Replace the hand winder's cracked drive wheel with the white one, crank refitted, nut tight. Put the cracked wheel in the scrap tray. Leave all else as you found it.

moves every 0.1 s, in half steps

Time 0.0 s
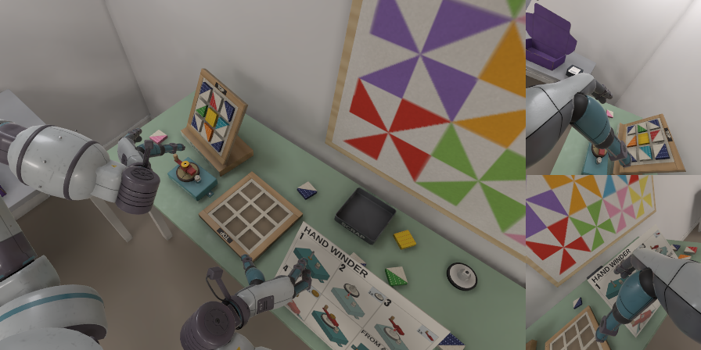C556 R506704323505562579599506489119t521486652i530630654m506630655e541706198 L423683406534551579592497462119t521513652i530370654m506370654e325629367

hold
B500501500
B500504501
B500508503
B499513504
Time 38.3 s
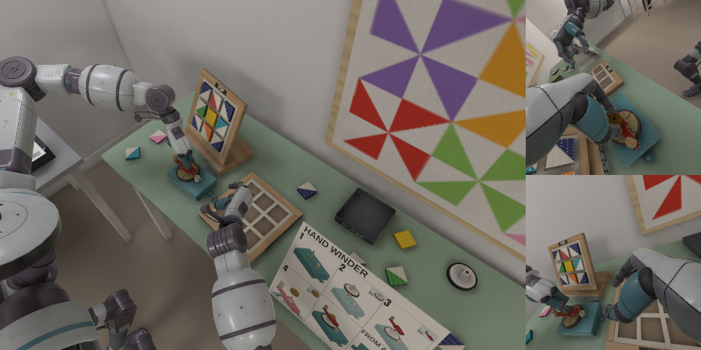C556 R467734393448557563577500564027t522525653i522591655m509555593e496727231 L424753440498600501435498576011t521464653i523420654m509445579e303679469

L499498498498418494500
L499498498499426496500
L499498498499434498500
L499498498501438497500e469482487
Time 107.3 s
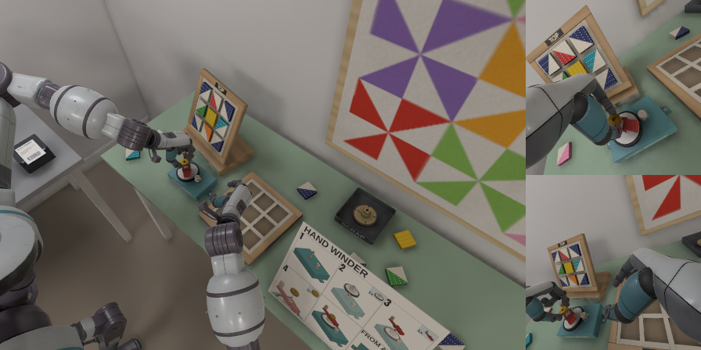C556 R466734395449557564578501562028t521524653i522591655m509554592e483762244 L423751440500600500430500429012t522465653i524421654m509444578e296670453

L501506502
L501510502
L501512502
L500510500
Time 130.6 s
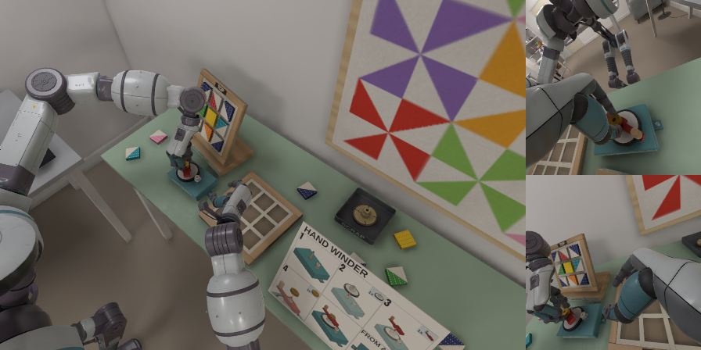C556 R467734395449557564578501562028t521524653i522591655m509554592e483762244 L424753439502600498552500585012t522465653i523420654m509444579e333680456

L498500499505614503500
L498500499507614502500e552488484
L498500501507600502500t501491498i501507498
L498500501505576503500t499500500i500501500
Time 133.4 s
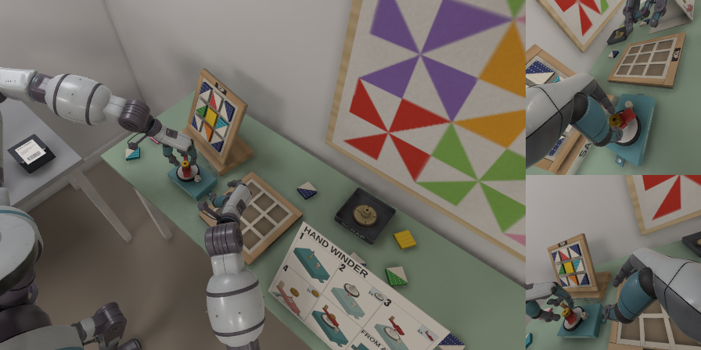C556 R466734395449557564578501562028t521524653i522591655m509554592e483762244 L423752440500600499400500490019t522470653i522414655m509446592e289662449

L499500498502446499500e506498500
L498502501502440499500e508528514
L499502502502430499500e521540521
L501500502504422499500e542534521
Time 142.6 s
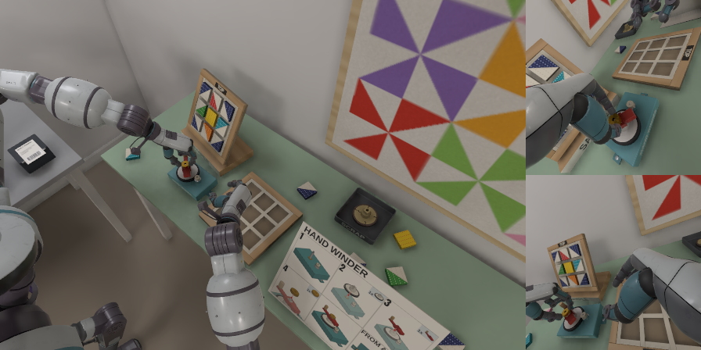C556 R466734395449557564578501562028t521524653i522591655m509554592e483762244 L423753440500600501401500490010t521463653i523419654m509445580e288666450

L500500500498556499500
L501500502500556500500
L500500500500556500500
L502500499500560500500
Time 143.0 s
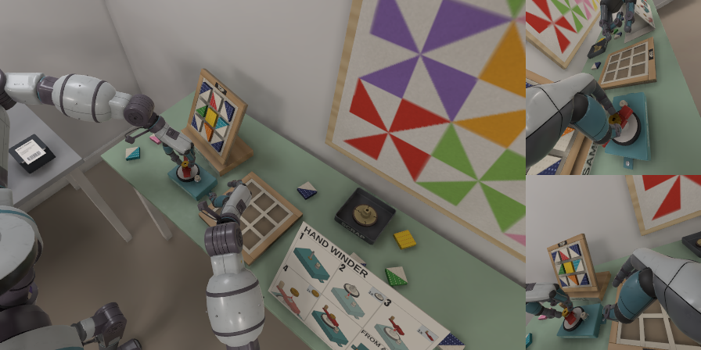C556 R466734395449557564578501562028t521524653i522591655m509554592e483762244 L423753440500600501405500530011t521463653i523419654m509444579e289674453

L502500499498568501500
L502500499499574502500
L502500499501580502500
L501500498501592502500
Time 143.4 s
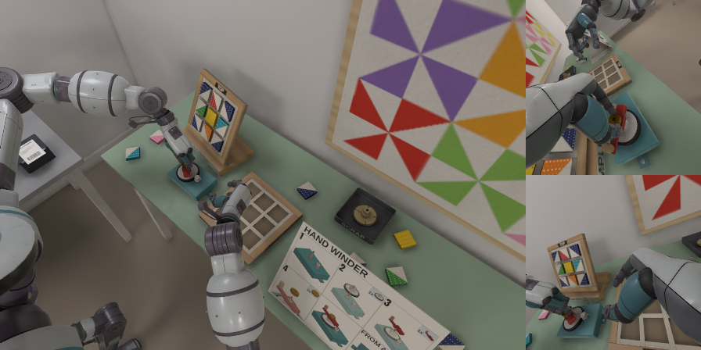C556 R466734395449557564578501562028t521524653i522591655m509554592e483762244 L423753440501600501433500574011t521463653i523419654m509444579e298679456

L501500498501604502500
L501500498501612502500
L501500498501614504500
L501500496501614504500
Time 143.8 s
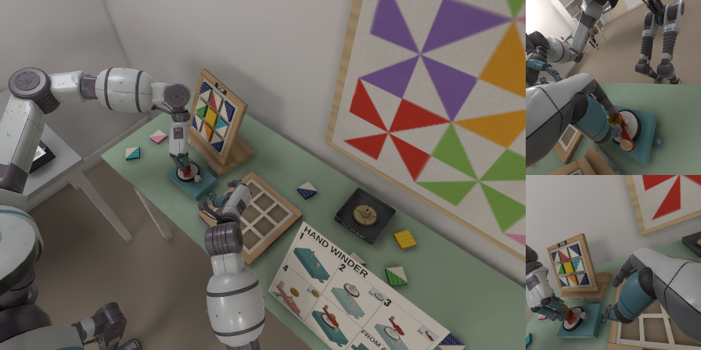C556 R466734395449557564578501562028t521524653i522591655m509554592e483762244 L423753440502600500505500600011t521463653i523420654m509444579e320681457

L501500496504614505500
L499500496504614505500
L499500498506614505500t502483495i502512497
L499500498505616503500e562492483
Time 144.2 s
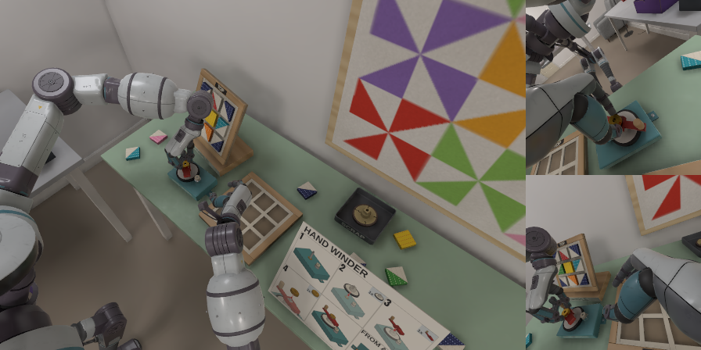C556 R467734395449557564578501562028t521525653i522591655m509554592e483762244 L423753440502600498577500564012t522464653i523420654m509444579e339679454

L499500496505610503500t501488497i501509498
L498500499505588503500t498497499i500503499
L498500501505560503500t496501500i500500499
L498500501505532503500i500500499
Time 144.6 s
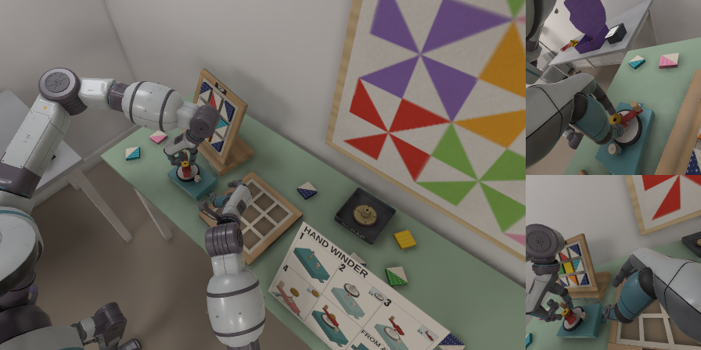C556 R467734395449557564578501562028t521524653i522591655m509554592e483762244 L423753439501600498600500506014t525466653i523419654m509444579e344677452

L498500501504508501500t497500500
L499498502504484501500t499500500i500499501
L501496502502462499500t500501500i500498501
L501496502500432500500
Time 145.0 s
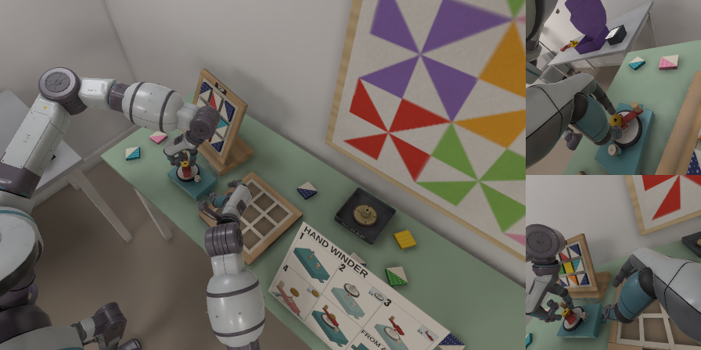C556 R467734395449557564578501562028t521524653i522591655m509554592e483762244 L423752439500600500599500514016t522467653i523418654m509444579e345677452

L499496502500406500500i500500499e476516511
L499498504500392500500i500501500
L499500502498390499500i500501500
L499498502498390499500t500501500m500500501
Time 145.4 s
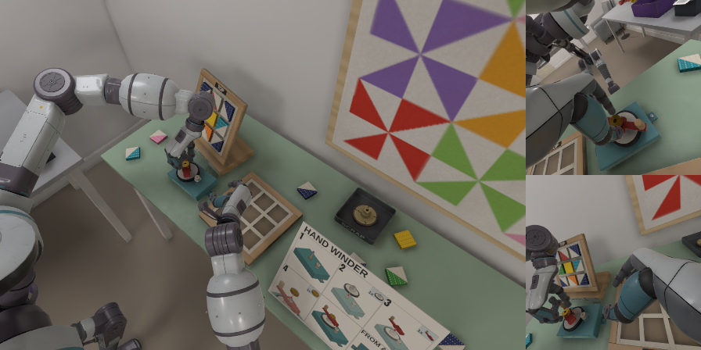C556 R467734395449557564578501562028t521524653i522591655m509554592e483762244 L423752439500600501564499577016t522468653i523418654m509444579e337679455

L499498502498390499500t500502500i500499500m500501506
L499498502498390499500
L499500502499390498500t499501500i499498500m500501508
L498500501499390496500i499498501m500500507
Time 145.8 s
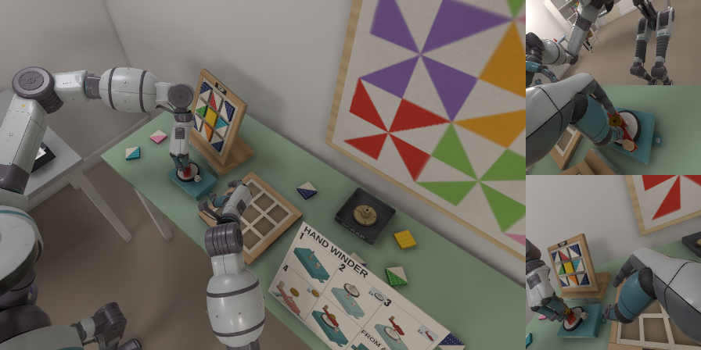C556 R467734395449557564578501562028t521524653i522591655m509554592e483762244 L423752440498600501490499599018t522469653i523417654m509445585e318680457

L498498501499390496500m499500506
L498498501499398496500i500499500
L498498501498406494500m500500502
L499500498500416494500i500499500m500500502
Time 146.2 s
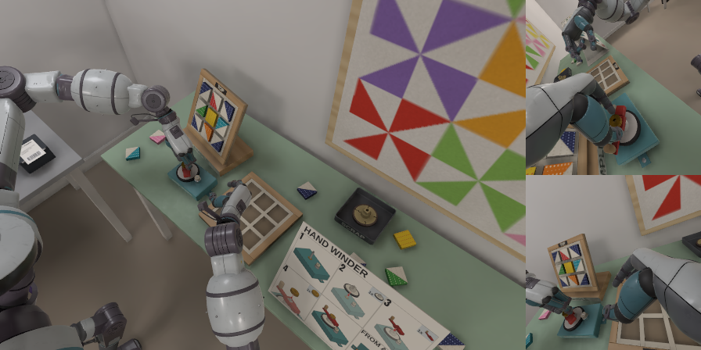C556 R466733395449557564578501562028t521524653i522591655m509554592e483762244 L423752440498600500425499566019t521469653i523415655m508445591e297678456

L499500498501426496500e439482485
L499498498501434498500
L498500501499438498500
L500500500501442498500
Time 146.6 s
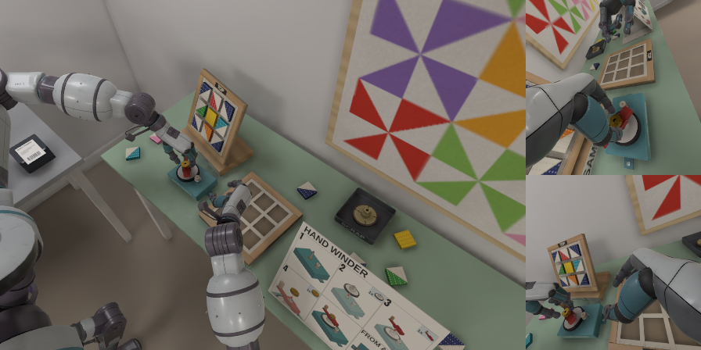C556 R466734395449557564578501562028t521524653i522591655m509554592e483762244 L423752440499600499402499522019t521469653i523414655m508446593e289672453

L499500498501444498500e499434475
L499500498502444499500
L498500499502444499500e511448480
L498502499502444499500e508494498
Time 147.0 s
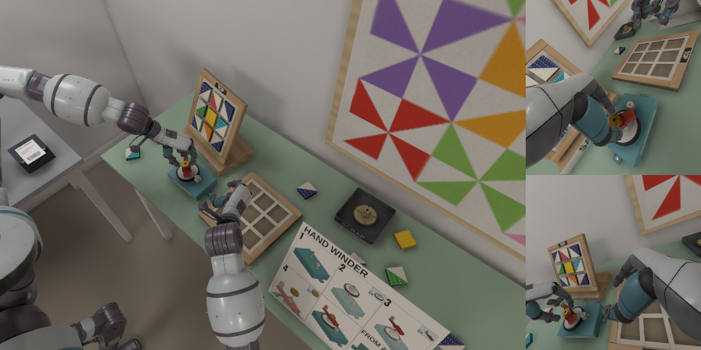C556 R467734394449557564578501562028t521524653i522591655m509554592e483762244 L423752440500600499402499481019t521469653i523414655m508446593e290660448

L500502500502442499500e508530514
L501502502502440499500e518540520
L501502502504444499500e523520514
L502502499504454499500
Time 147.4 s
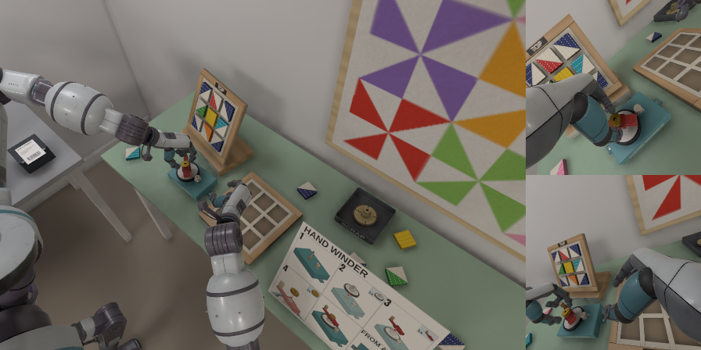C556 R466734395449557564578501562028t521525653i522591655m509554592e483762244 L423753440500600499418500442019t521469653i523414655m508446593e292665451

L501500498502472499500
L499500498502488501500
hold
hold
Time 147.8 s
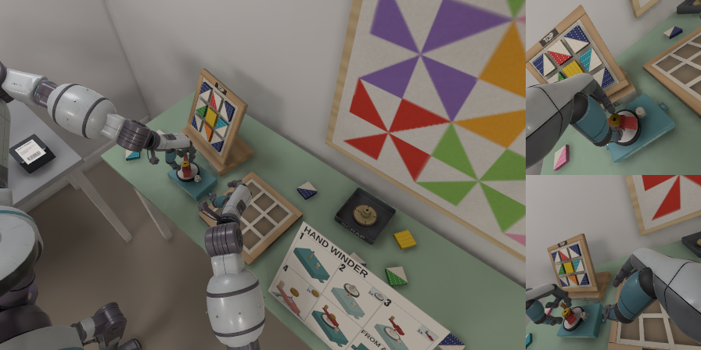C556 R466734395449557564578501562028t521524653i522591655m509554592e483762244 L423753440500600500427500432019t521469653i523414655m508446593e296663451

L501504502t500499500i500501500
L501508502t500496500i500505500
Lt500492500i501508500
Lt500490500
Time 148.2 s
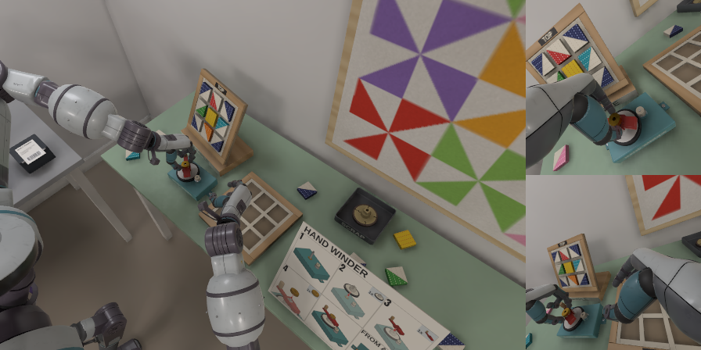C556 R466734395449557564578501562028t521524653i522591655m509554592e483762244 L423754440500600500426500432014t521466653i523418655m508446593e296664451

L498500501t500499500i500501500
Lt502482495i503520494m500500498
L500502500t504464485i507539483m500501496
L500502500498504501500t507450474i511551471
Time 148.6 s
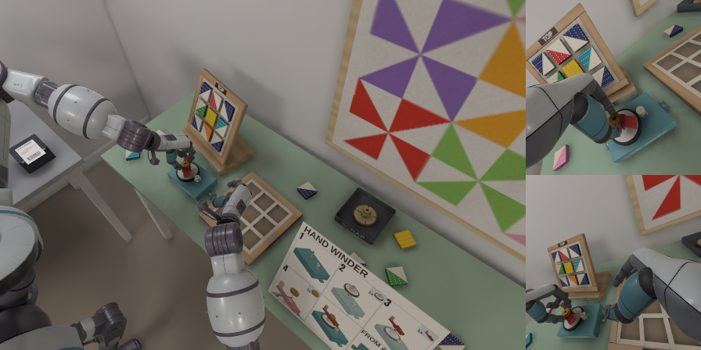C556 R466734395449557564578501562028t521524653i522591655m509554592e483762244 L423754440500600500426500432010t521463653i523420655m508446591e296664451

L500500500498518501500i510550473m500500496
L502498499500534500500t509451475i511551472m500500496
L502498499500544500500m500500496
L502498499500546500500m500500496
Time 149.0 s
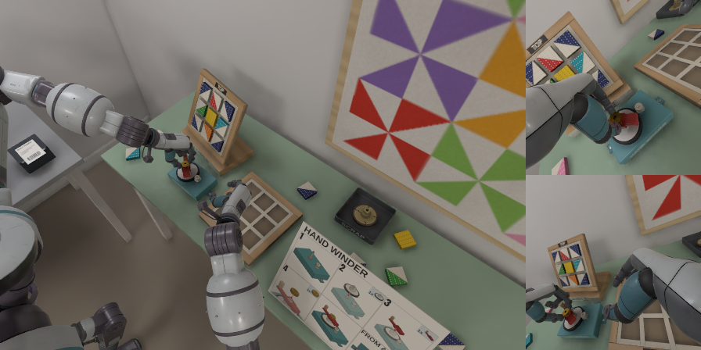C556 R466733395449557564578501562028t521524653i522591655m509554592e483762244 L422754441500600500414500448007t522461652i523420654m509446586e291666451

L504498499499546498500e471522502
L503498497499544498500t505452475m500500496
L503498497498528499500
Lt503453476m500500497
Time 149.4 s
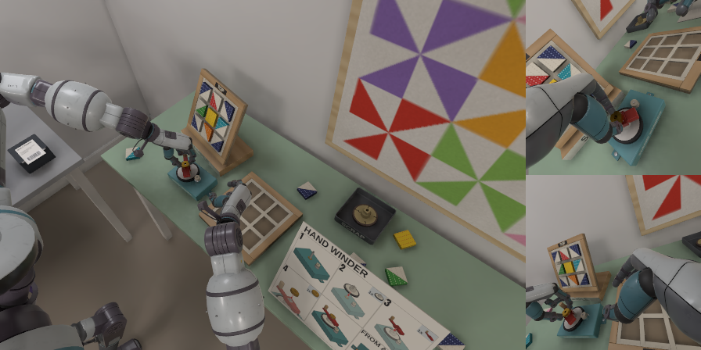C556 R466734395449557564578501562028t521524653i522591655m509554592e483762244 L422754441500600500404500473007t526461653i523420654m509446581e287670451

Lm500499498
L503498495500504500500
hold
hold
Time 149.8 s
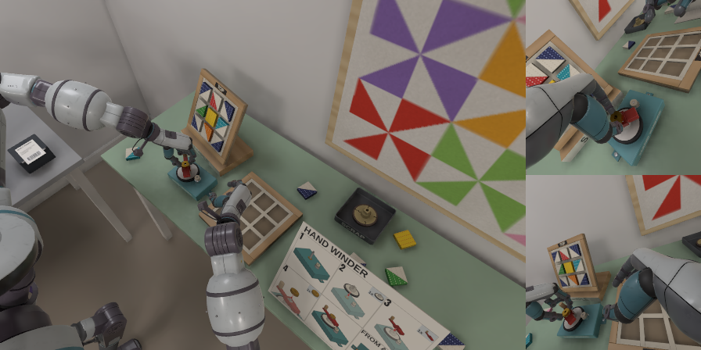C556 R466734395449557564578501562028t521524653i522591655m509554592e483762244 L422754441500600500403500474008t526461653i523420654m509445580e287670451

L505498494500512500500
L505498494500522500500t501453475m500499499
L503498495500520500500
hold
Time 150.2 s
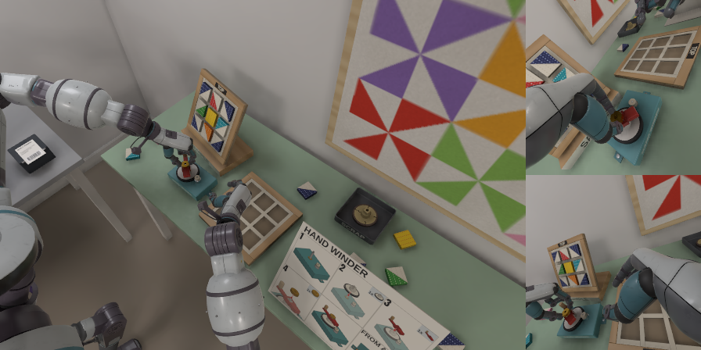C556 R466734395449557564578501562028t521524653i522591655m509554592e483762244 L422754442500600501401500483008t526460652i523420655m509444579e287670452

hold
L504498493
L501500498500500500500
hold
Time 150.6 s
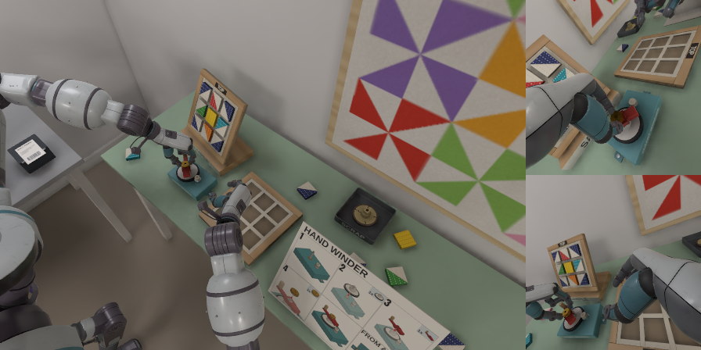C556 R466734395449557564578501562028t521524653i522591655m509554592e483762244 L422754442500600501402500483008t526460652i523420655m509444579e286671452

Lt499453476i511552471
hold
L500500500500500500500
hold
hold
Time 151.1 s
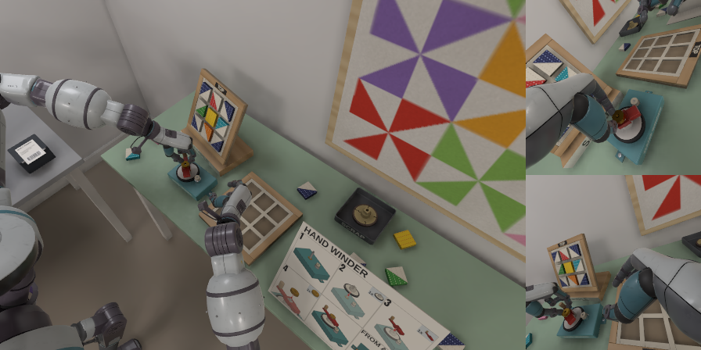C556 R467734395449557564578501562028t521524653i522591655m509554592e483762244 L423754444501600501402501481000t516436643i524426653m509444579e286671452

Lt510479488i510546474
Lt510482489i510543475
hold
Lt509482488
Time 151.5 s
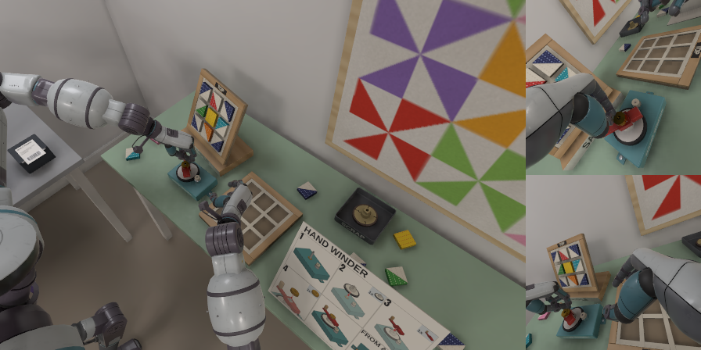C556 R467734395449557564578501562028t521524653i522591655m509554592e483762244 L424754443501600501402501482000t517434642i524428653m509444578e287670452

Lt509482487
Lt509484488i511542476
Lt507497496i508529487m500501503
Lt504523506i503501500m500501505
Lt502538508i500480505m500501512
Lt502540509i499476505m500501507
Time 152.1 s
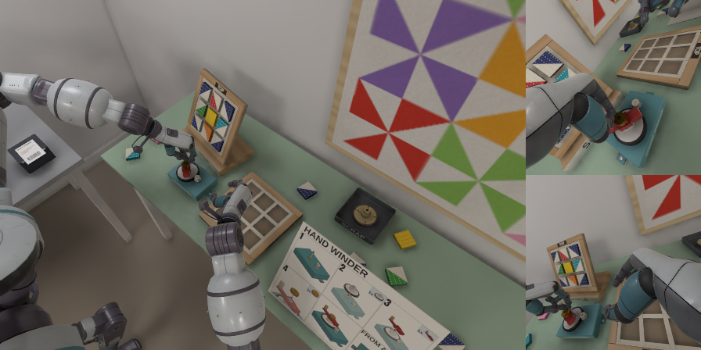C556 R467734395449557564578501562028t521524653i522591655m509554592e483762244 L423753443501600501402501482000t516444642i525423655m509445584e286670452

Lt506539508i498478502m500500508
Lt504521504i498494499m500500505
Lt501504502i499502498
Lt500496501
